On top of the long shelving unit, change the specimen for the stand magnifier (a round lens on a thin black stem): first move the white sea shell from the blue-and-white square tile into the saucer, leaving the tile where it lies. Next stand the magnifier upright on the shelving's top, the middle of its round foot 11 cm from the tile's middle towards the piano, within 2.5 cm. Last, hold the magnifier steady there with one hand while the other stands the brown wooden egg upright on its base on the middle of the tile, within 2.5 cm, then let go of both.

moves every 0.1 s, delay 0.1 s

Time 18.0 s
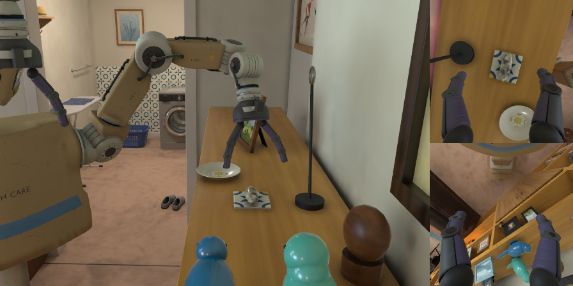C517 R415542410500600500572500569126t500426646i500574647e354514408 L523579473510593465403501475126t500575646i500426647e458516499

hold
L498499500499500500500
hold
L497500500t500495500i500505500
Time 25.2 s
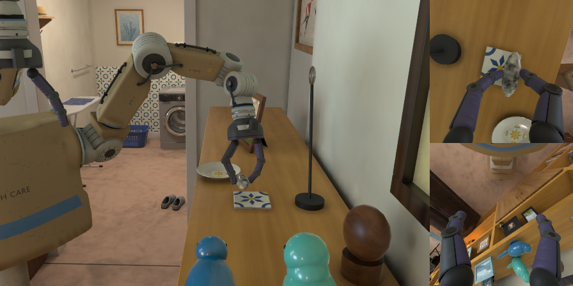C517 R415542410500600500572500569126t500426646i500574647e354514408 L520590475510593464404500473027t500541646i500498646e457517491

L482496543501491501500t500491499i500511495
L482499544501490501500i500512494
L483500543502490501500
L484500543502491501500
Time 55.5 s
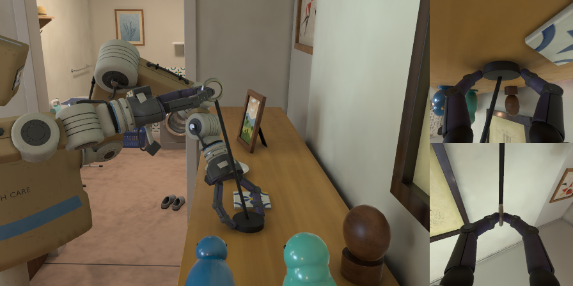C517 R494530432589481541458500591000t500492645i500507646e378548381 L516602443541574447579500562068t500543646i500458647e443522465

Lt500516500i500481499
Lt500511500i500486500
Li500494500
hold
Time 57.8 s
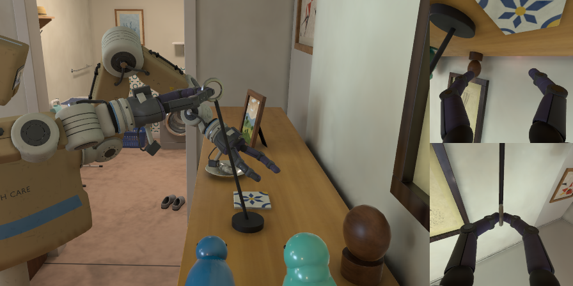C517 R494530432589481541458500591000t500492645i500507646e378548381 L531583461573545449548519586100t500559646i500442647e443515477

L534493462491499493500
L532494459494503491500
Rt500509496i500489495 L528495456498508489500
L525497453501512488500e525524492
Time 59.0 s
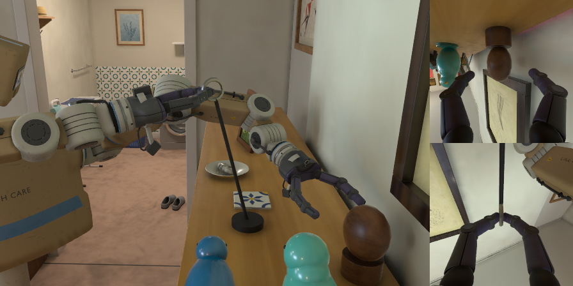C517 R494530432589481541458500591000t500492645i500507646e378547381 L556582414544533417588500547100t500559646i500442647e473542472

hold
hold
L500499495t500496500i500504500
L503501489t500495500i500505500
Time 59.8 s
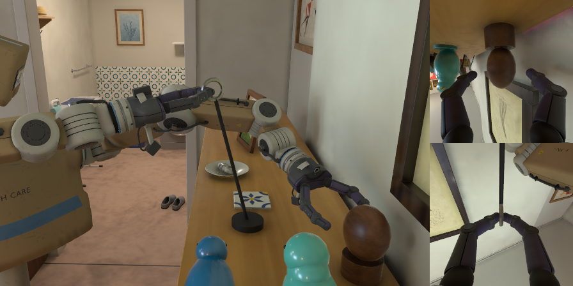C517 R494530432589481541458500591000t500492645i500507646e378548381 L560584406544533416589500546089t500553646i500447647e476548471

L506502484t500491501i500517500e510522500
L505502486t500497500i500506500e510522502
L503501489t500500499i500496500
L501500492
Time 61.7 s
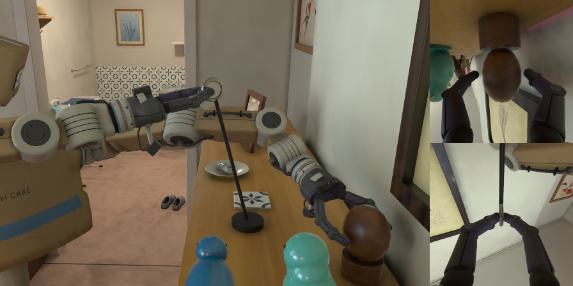C517 R494530432589481541458500591000t500492645i500507646e378548381 L564586399544533416589500546080t500548646i500451647e479556471

Li500505500
Lt500499500i500505500
Lt500498500i500505500
Lt500497500i500505500
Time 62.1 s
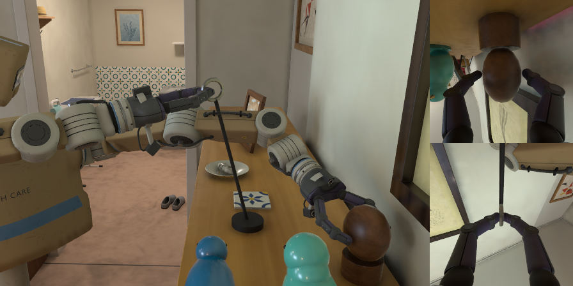C517 R494530432589481541458500591000t500492645i500507646e378548381 L564586399544533416589500546073t500546646i500456647e479556471

Lt500496500i500505500
Lt500495500i500501500
Lt500495500
Lt500499500i500501500
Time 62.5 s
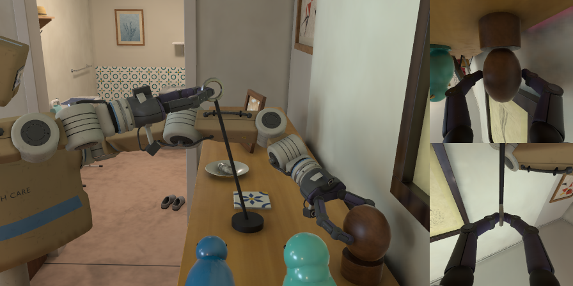C517 R494530432589481541458500591000t500492645i500507646e378548381 L564586399544533416589500546066t500541646i500459647e479556471

Lt500493499i500513498
Lt500485498i500525495
Lt500479496i500533492
Li500531492
Lt500478496i500532492
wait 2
L495493503
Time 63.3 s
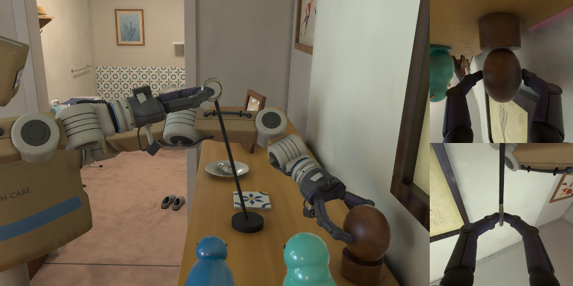C517 R494530432589481541458500591000t500492645i500507647e378548381 L564586399544533416589500546061t500540646i500462646e479556471

L494488506
L491484511
L487484517500500500500
L483488525500499500500
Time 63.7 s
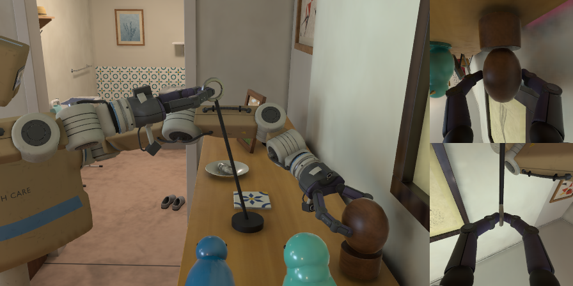C517 R494530432589481541458500591000t500492645i500507647e378548381 L562581402544533416588500547061t500540646i500462646e476550470

L480493533500498500500
L478497539500497500500
L477498540
L477497541501498500500e493483507
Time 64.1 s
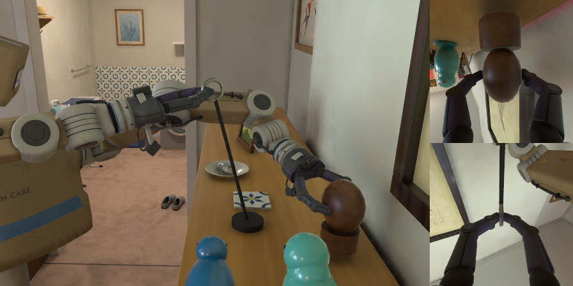C517 R494530432589481541458500591000t500492645i500507647e378548381 L556579414547532418587500550061t500540646i500462646e470542468

L478497543501497501500e495478517
L477497543500497501500e495474526
L475498542500498500500e496473533
L474498541501498500500e494473538
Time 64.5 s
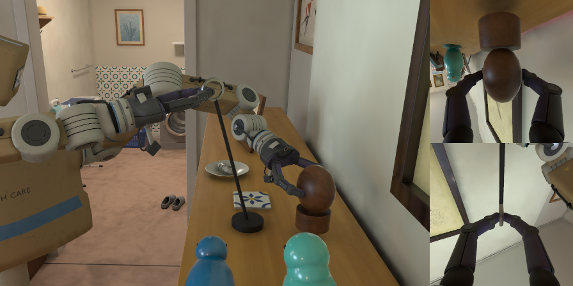C517 R494530432589481541458500591000t500492645i500507647e378548381 L546579434551532420584500554061t500540646i500462646e465529478

L474498540501498501500e493475542
L473498539500498501500e491477546
L472498538e490482543
L470499537501498500500e489487534
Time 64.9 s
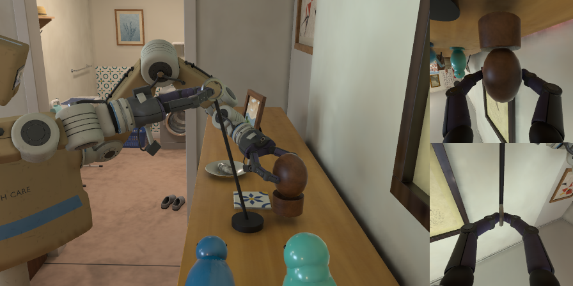C517 R494530432589481541458500591000t500492645i500507647e378547381 L538578449554532422582500557061t500540646i500462646e462520491

L470499536501498500500e486488531
L472499532500498501500e486490533
L475500529500498501500e488493529
L480503523
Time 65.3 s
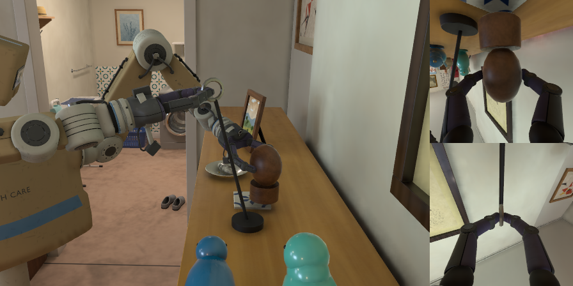C517 R494530432589481541458500591000t500492645i500507647e378548381 L526579464557532424580500560061t500540646i500462646e455515506

L485507516
L491510509501500500500
L495509504
L497506501500500500500
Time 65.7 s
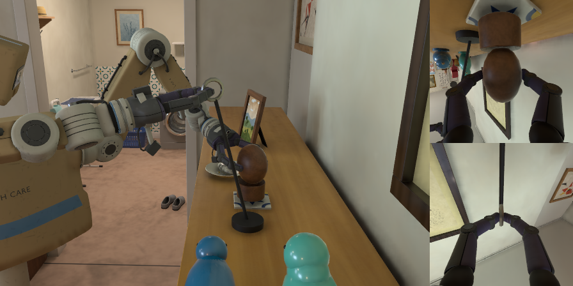C517 R494530432589481541458500591000t500492645i500507647e378548381 L520582472558532425579500561061t500540646i500462646e454514513

L498503500
hold
hold
hold
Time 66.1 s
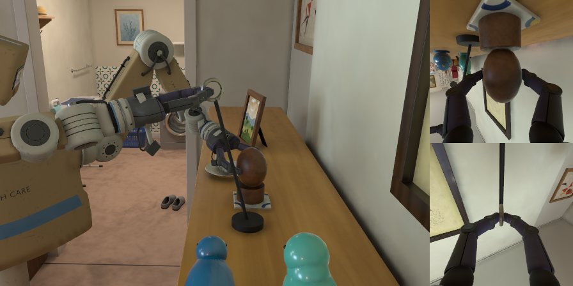C517 R493530432589481541458500591000t500492645i500507647e378548381 L520583472558532425579500561061t500540646i500462646e455515514

L498498500500500500500
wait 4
L498498500
hold
hold
Lt500484498i500523496
Lt500495500i500507500
Lt500501500i500499500
Lt500503500i500497500
Lt500505500i500494500
Lt500513500i500486500
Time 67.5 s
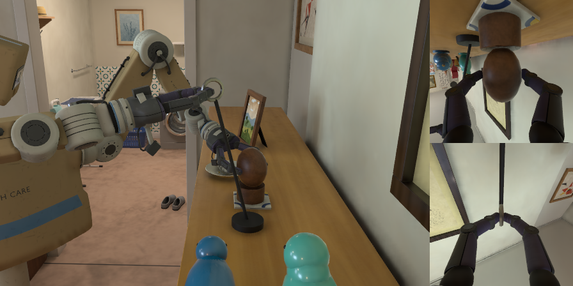C517 R494530432589481541458500591000t500492645i500507647e378548381 L520583472558532425579500561066t500542646i500459647e455515514

Lt500510500i500488500
Lt500506500i500493500
hold
hold
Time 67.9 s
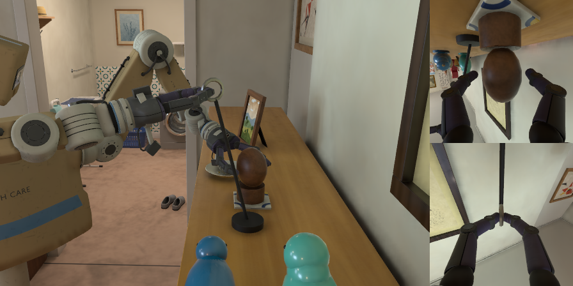C517 R494530432589481541458500591000t500492645i500507647e378548381 L520583472558532425579500561088t500553646i500448647e455515514

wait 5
L499498500
hold
hold
L498499500
hold
Rt500507497i500492497 L498498500
Rt500502499i500497499 L496496503
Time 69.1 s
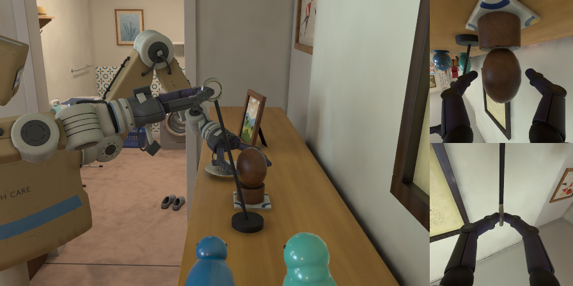C517 R494530432589481541458500591000t500492645i500507647e378548381 L520583472558532425579500561088t500553646i500448647e455515513

Rt500499500i500501500 L494494506
Rt500497500i500503500 L492489508500500501500
R496499500t500495500i500505500 L491484509501500501500
R490498497t500482500i500518499 L490479509502500501500
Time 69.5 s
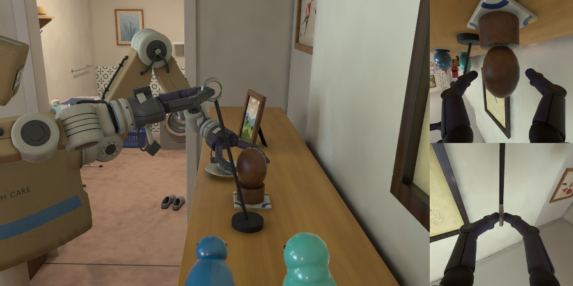C517 R494530432589481541458500591001t500491646i500509647e378548381 L519581474558532425579500562088t500553646i500448647e453514514

R483498493t500484501 L490475509503500502500
R475498489t500489500i500513500 L491470507504500503500
R469498487t500497500i500505500 L492466506505500504500e477491480
R463498485 L494466504506500504500e481493479
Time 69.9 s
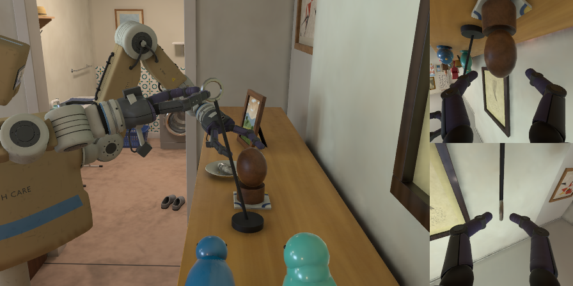C517 R488530429589481541458500591033t500474646i500524646e374546375 L516572478557537427579500562088t500553646i500448647e442509510

R460499484 L496468503507500505500e485496482
R462499485 L498471503506500504500e490498487
R465498487 L498474502505500504500e494499491
R471498489 L498478502504500503500e497499494
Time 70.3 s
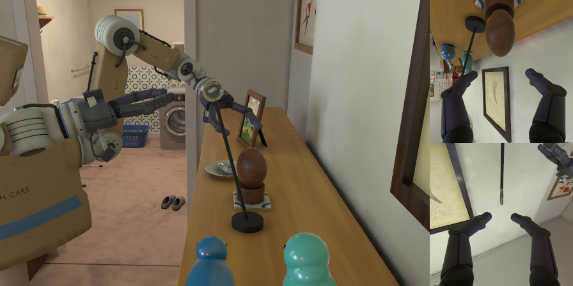C517 R471530421589481541459500591035t500474646i500525646e360542360 L515558479554549431579500562088t500553646i500448647e433506501

R477498491 L497483502503500502500e498500497
R486499495 L497490501e500501498
hold
L499498500
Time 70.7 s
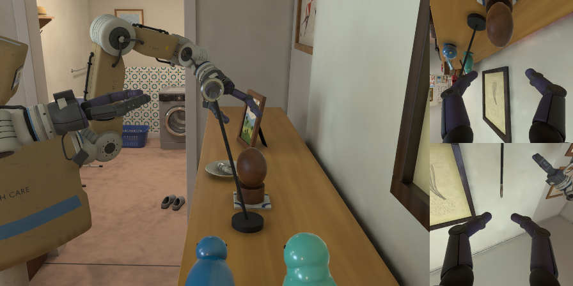C517 R464530418589481541458500591035t500474646i500525646e355542357 L514553480552553433579500562088t500553646i500448647e432506501

hold
hold
hold
hold
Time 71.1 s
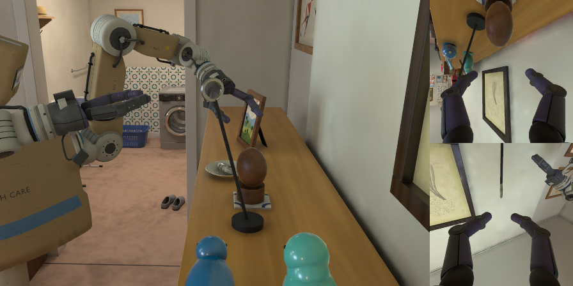C517 R464530418589481541458500591035t500474646i500525646e355542356 L515553480552553433579500562088t500553646i500448647e433506501

R497498500 L497498500
hold
hold
hold
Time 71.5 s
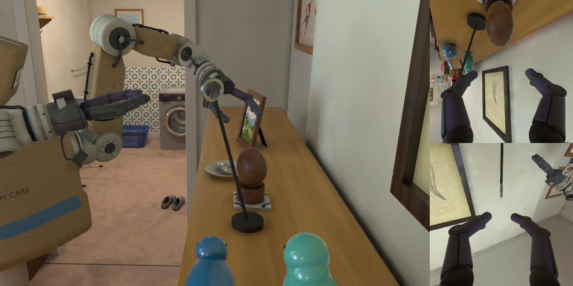C517 R464530418589481541458500591035t500474646i500525646e355542356 L514552480553553433579500562088t500553646i500448647e432506501

hold
hold
hold
hold
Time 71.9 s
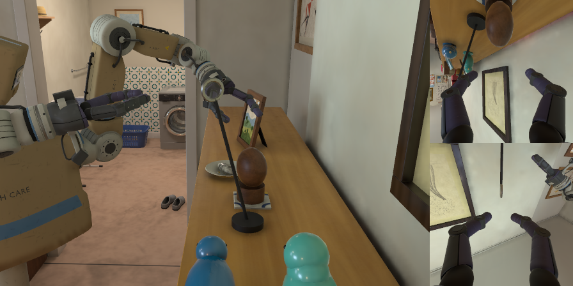C517 R464530418589481541458500591035t500474646i500525646e355542356 L515552480553553433579500562088t500553646i500448647e432506501

hold
hold
hold
hold
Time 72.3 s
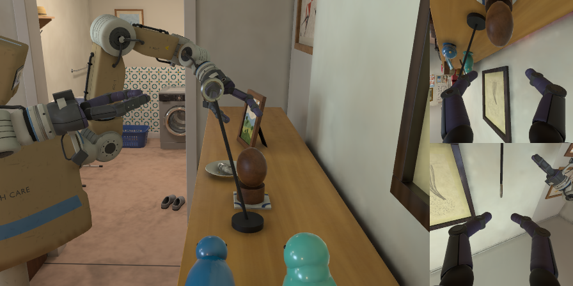C517 R464530418589481541458500591035t500474646i500525646e355542356 L514552480553553433579500562088t500553646i500448647e432506501

done
